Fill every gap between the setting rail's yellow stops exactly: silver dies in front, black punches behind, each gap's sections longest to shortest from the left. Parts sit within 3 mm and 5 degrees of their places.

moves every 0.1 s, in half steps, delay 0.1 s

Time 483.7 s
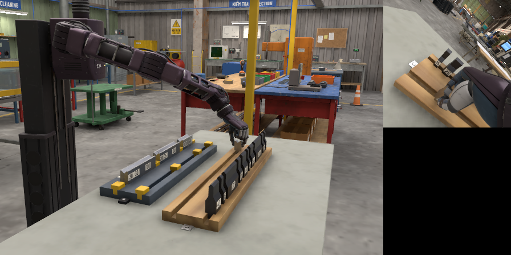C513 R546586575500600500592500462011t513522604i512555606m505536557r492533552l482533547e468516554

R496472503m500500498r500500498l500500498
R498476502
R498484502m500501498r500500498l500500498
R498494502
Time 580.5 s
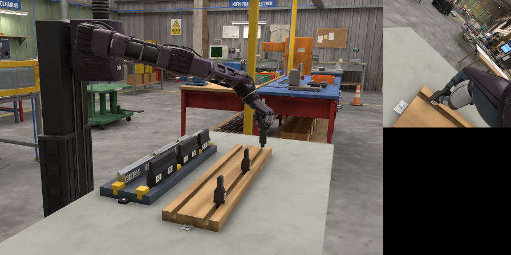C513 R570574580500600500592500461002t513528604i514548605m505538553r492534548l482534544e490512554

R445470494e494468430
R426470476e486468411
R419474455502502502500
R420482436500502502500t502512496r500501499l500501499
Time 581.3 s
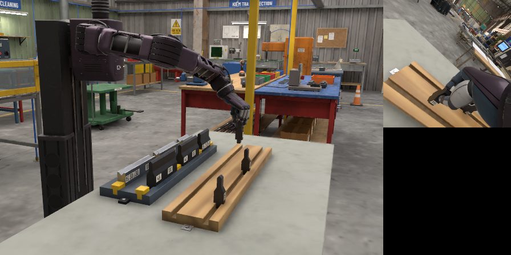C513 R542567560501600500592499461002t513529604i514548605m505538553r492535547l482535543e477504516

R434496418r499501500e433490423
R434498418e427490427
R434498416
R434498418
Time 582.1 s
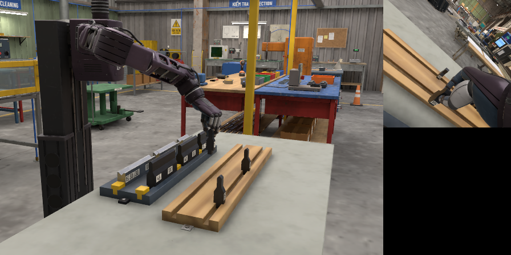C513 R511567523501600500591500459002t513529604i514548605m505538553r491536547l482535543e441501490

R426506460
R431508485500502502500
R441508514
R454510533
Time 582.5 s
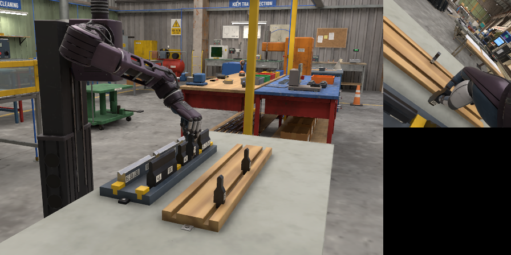C513 R498569518500600501591500458002t513529604i514548605m505538553r491536547l482535543e427501486

R466508535
R477506525
R488502514
hold
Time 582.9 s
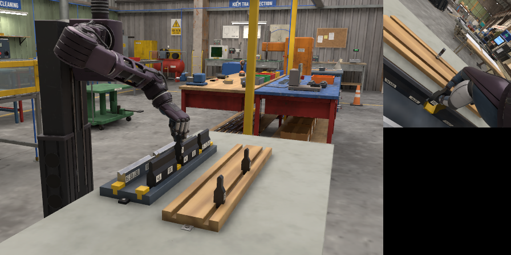C513 R491570524500600501591500458002t513529604i514548605m505538553r491536547l482535543e427502486

hold
hold
hold
R501498504
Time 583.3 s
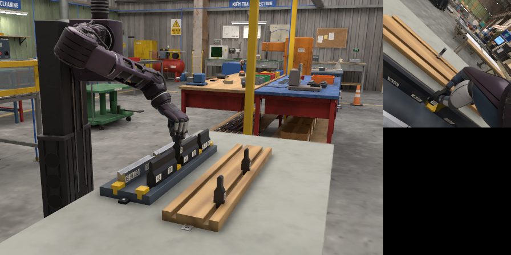C513 R491571524500600501591500458002t513529604i514548605m505538553r491536547l482535543e427502486

R501502506500500498500
R501506508499500496500e508496501
R501506510e510498503
R501504510
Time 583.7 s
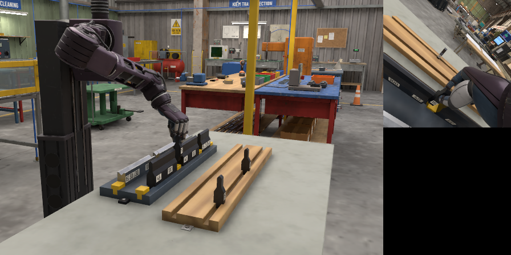C513 R492572525502600501591499458002t513529604i514548605m505538553r491536547l482535543e429502487

R501506506
R500506502
R500506502
R498508502
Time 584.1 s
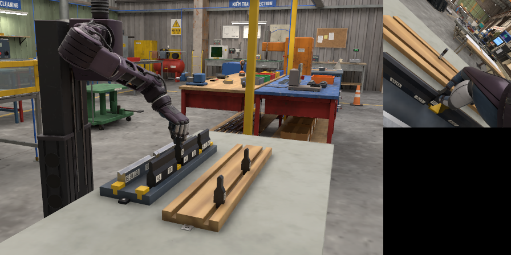C513 R492573525502600501591499458002t513529604i514548605m505538553r491536547l482535543e430502487

R498508502
R500508502
R500508502
R498510502
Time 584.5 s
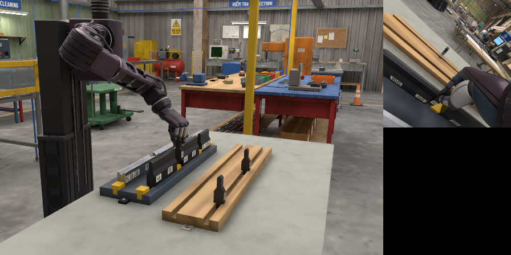C513 R492575525502600501591499458002t513529604i514548605m505538553r491536547l482535543e430503487

R498510502t503512496i501490496
R500510502
R500508502
R500508502
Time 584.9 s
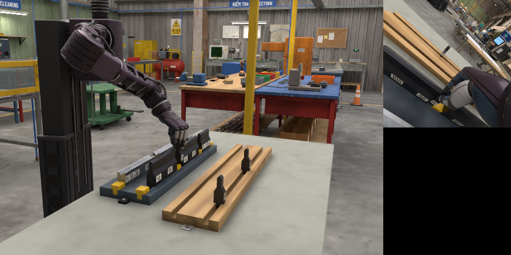C513 R492578525502600501591499458002t514529604i513548605m505538553r491536547l482535543e431504487

R498510502
R500498502
hold
hold
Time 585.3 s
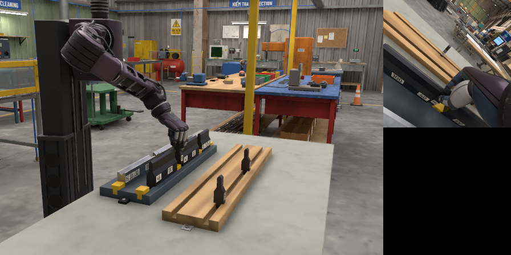C513 R492578525502600501591499458002t514529604i513549605m505538553r491536547l482535543e431504487

hold
hold
hold
R499488504
R499478504
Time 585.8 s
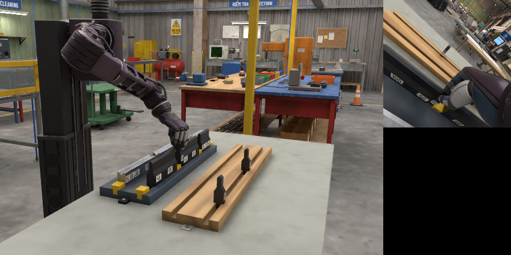C513 R492578525501600501591499458002t514529604i513549605m505538553r491536547l482535543e431504487

R500472502t501511496
R500474500
R498482502
hold
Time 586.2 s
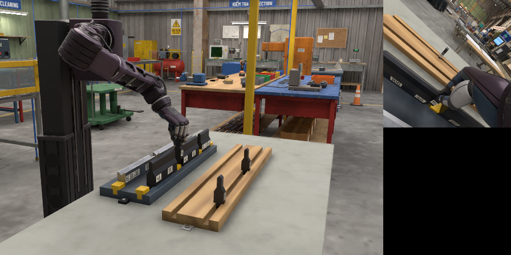C513 R492573525502600501591499458002t514529604i513549605m505538553r491536547l482535543e429502487

R500498502
hold
hold
hold
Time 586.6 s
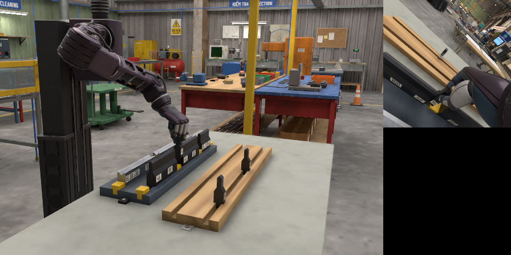C513 R492572525502600501591499458002t514529604i513549605m505538553r491536547l482535543e429502487

R500500500500494498500
R500500498500486498500
R498500500500486498500
R501500504500492498500
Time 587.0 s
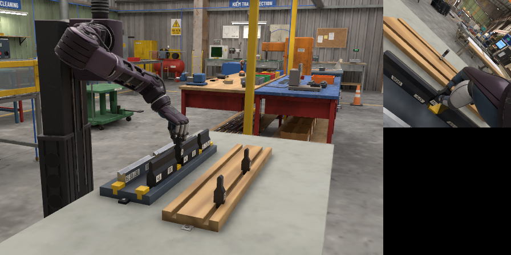C513 R492573525503600501594498465002t514529604i513549605m505538553r491536547l482535543e427502486

R501502506t500511496
R501504504
R501506504
R500506502
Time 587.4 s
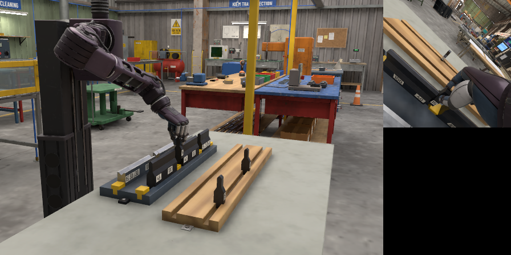C513 R492574525503600501594498466002t513529604i513549605m505538553r491536547l482535543e427503487

R500508502
R498508502
R498508502
R500508502
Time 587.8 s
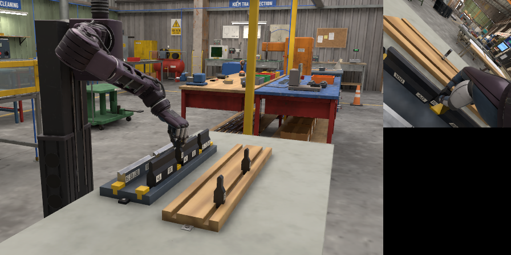C513 R492576525503600501594497466002t513529604i513549605m505538553r491536547l482535543e428503487

R500510502
R500510502
R500508502
R498508502
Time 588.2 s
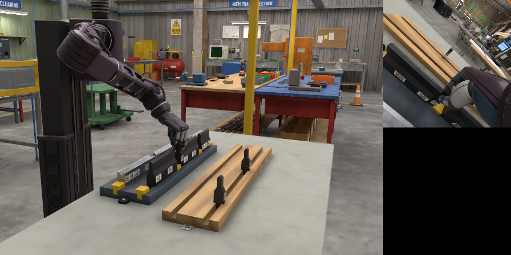C513 R492578525503600501594498466002t513529604i513549605m505538553r491536547l482535543e429504487

R498510502
R500510502
R500508502
R500506502
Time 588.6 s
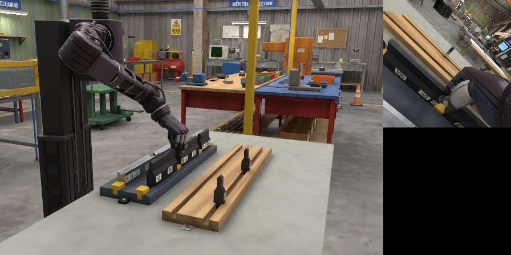C513 R492581525503600501594498466002t513529604i513549605m505538553r491536547l482535543e430505487

hold
R498502502
hold
hold
Rt500508498i501492498
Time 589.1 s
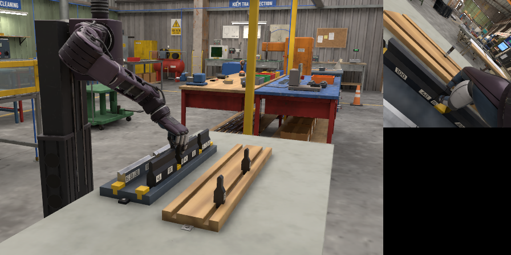C513 R492581525503600501594497466003t513528604i513549605m505538553r491536547l482535543e430505487

R500500500t500503499i500497499
Rt500499500i500501500
Rt500497500i500503500
Rt500495500i500505500
R500496502t500494500i500507500m500498503r500500501l500500502
R498480502i499506500m500499503r500498505l500499503
R500464502m500499506r500499504l501498505
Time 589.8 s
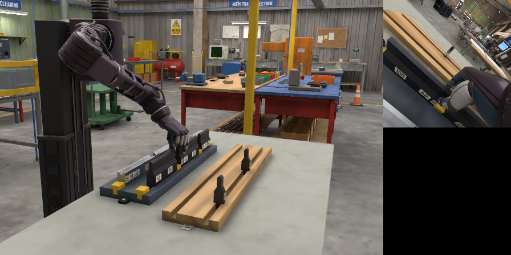C513 R492580525503600501594498466011t513523604i513555605m505537554r491536548l481535544e429505487

R502452502m500500505l500499503
R508446503500502500500t499500500m500500502r500500502l500500502
R531454502500502502500m500500502l500500501
R555468501498502502500m500500502r500500502l501500501e539488507
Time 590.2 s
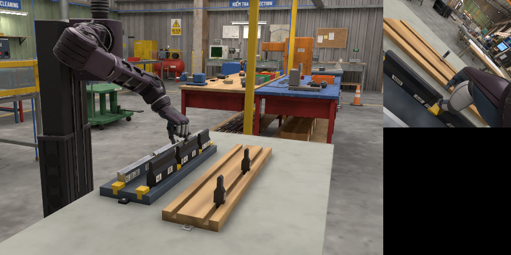C513 R493570525503600501594497465013t513521604i512558605m505536559r491534552l481533548e427502487

R579484499498502502500l501500501e562492514
R594496497m500500502r500500502l500500501e571496518
R601502498500502500500l500500501e572500522
R599504498500504500500e573504528
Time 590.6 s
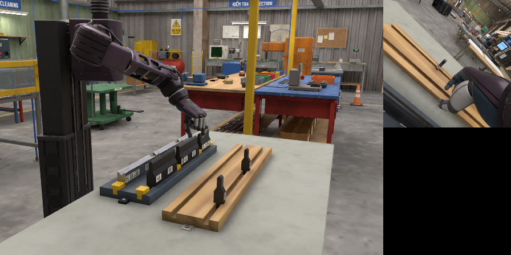C513 R511567524501600500593499464013t512521604i512558605m506536561r491534554l482533549e442500490

R598506496m500501501e571506533
R596508493498502500500l501500501e570504537
R592508491498502500500e566502539
R585510490
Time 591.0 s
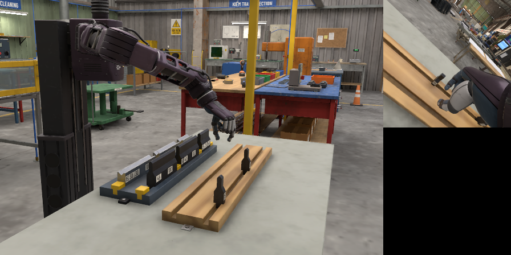C513 R532569522500600500593500462013t512521604i512558605m506537562r491534555l482533550e458501498

R565510489500502498500
R543510488
R519506493
hold
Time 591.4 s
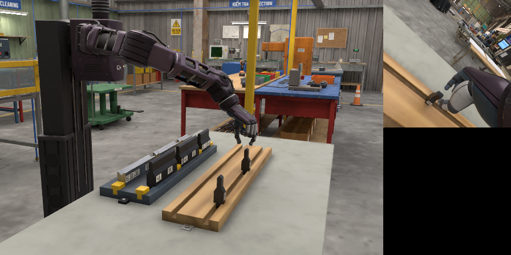C513 R545571520500600500592500461013t512521604i512558605m506537562r491534555l482533550e465503504

R498498502
hold
R498500502
R498512500
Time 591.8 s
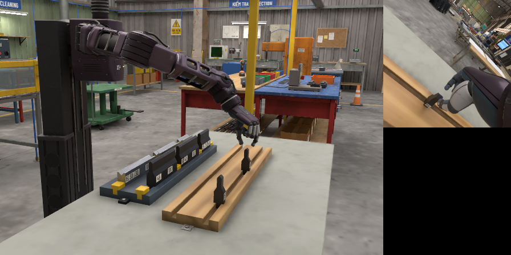C513 R545571520500600500592500461013t512521604i512558605m506537562r491534555l482533550e465503504

R498524500t500504500i500496500
R498534500
R498536500i500495500
R496528503t500503500i500495500
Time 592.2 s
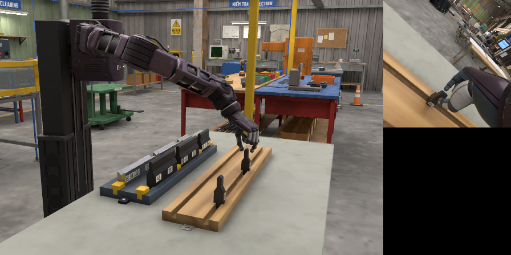C513 R545578519500600500592500462008t512525604i513554605m506537562r491534555l482533550e465507505

R496516503t500503500i500495500
Ri500495500
R498500502t500503500i501495500
Rt500503501i500500499
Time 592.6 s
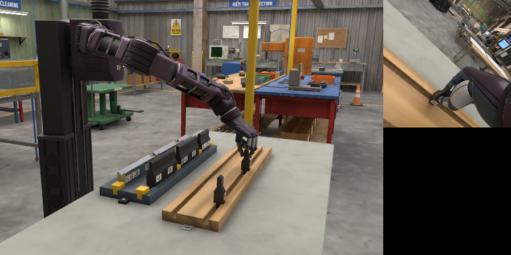C513 R545580519500600500592500461003t512527604i513550606m506537562r491534555l482533550e466508505

Rt500501500i500497499
Rt501505498i501492497m500500499l500500499
Rt501509496i502488496m500500497r500500497l500500498
R498498502t501511496i502487496
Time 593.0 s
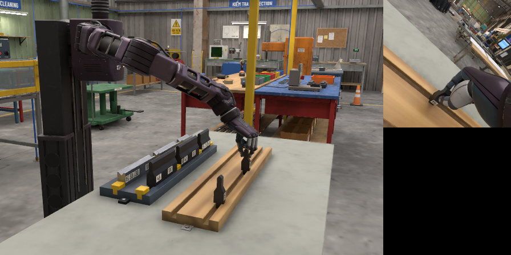C513 R545581519500600500592500461002t513528604i513548605m506537561r491534554l482533549e466508505

R498494502m500500497l501500498
R498488502i502489496m500500497r500500498l501500498
R498480502r500500498
R498474502m500500497r500500498l500500498
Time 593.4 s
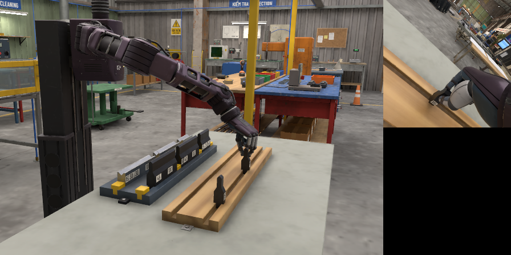C513 R545578519500600500592500462002t513528604i514548605m506537557r491534551l483533547e465507505

R498472502
R498474502m500500498r500500498l500500498
Rm500500498r500501498
R498494502
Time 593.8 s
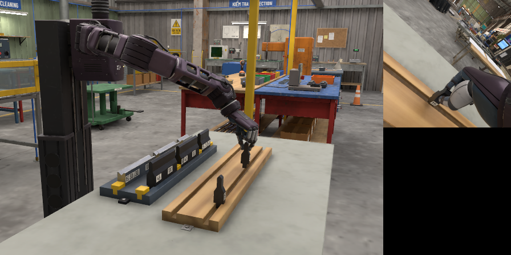C513 R545575519500600500592500461002t513528604i514548605m506537555r492534549l482533545e465505504

Rm500500498r500501498l500501499
R498496502
hold
hold
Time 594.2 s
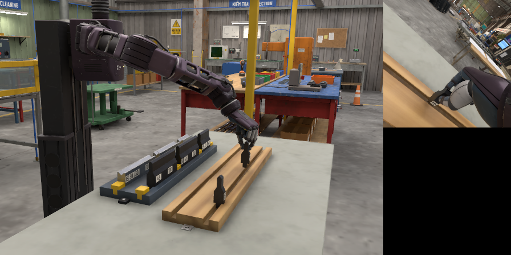C513 R545575519500600500592500461002t513528604i514548605m506537553r492535548l482534544e465505504

R487484506e497486494
R475470510
R459458508
R447452497500502500500
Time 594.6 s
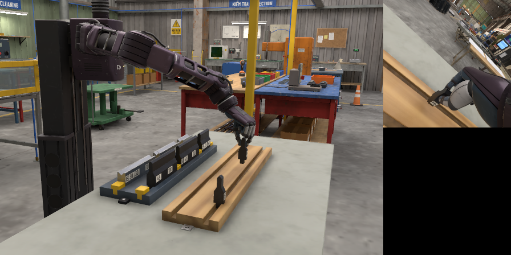C513 R540570520501600500592499461002t513528604i514548605m506537553r492535548l482534544e461502501

R435456471
R432466447
R432478429
R437486422
